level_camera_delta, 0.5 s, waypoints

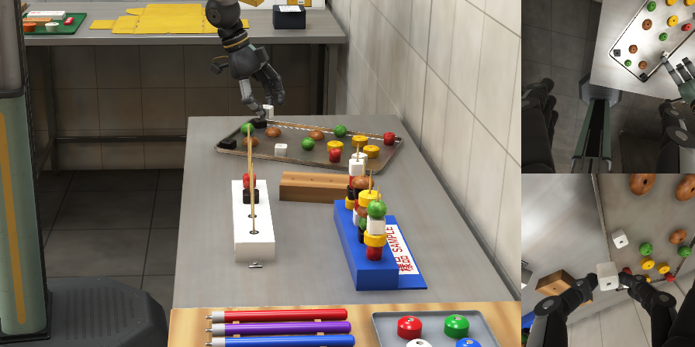R 12 583 1868, 40 92 -4, 43 -15 89, 22, tips 0 -21 145, 23 106 126, 0 19 147, -23 33 146. L -41 312 2143, 0 100 0, 19 0 -98, 126, tips 0 76 145, 23 -74 147, 0 -74 147, -23 -74 147. Base. Camera 717, 0 37 93, 100 0 0

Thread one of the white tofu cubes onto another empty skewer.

R490430400500481501485t500503499i500500500m500496499r500501501 L500500500500500500500 B500499500
